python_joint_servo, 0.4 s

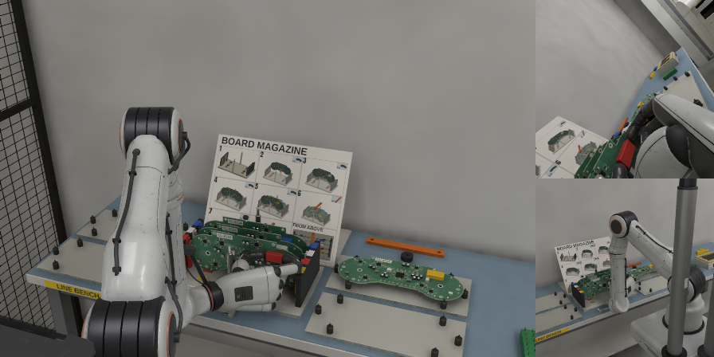R joints -20 52 128 92 -105 115, 638 -16 91, 99 -2 -13, -1 -100 8, 29, tips 25 32 155, 24 99 155, 9 64 89, -14 61 80, -32 59 72. Torso joints 557. Base. Camera -508 -430 920, 83 31 -45, 35 -94 -1
arm.servo_j([-0.356, 0.905, 2.234, 1.600, -1.840, 2.007])
arm.gripper.move(0.029)
arm.move_thumb(0.025, 0.032, 0.155)
arm.move_index(0.024, 0.099, 0.155)
arm.move_middle(0.009, 0.064, 0.089)
arm.move_ring(-0.014, 0.061, 0.080)
arm.move_little(-0.032, 0.059, 0.072)
torso.move(0.557)
base.move(0.000, 0.000, 0.000)

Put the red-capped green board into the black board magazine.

arm.servo_j([-0.358, 0.873, 2.275, 1.615, -1.848, 2.027])
arm.gripper.move(0.033)
arm.move_thumb(0.025, 0.029, 0.155)
arm.move_index(0.022, 0.101, 0.156)
arm.move_ring(-0.015, 0.061, 0.080)
arm.move_little(-0.031, 0.059, 0.072)
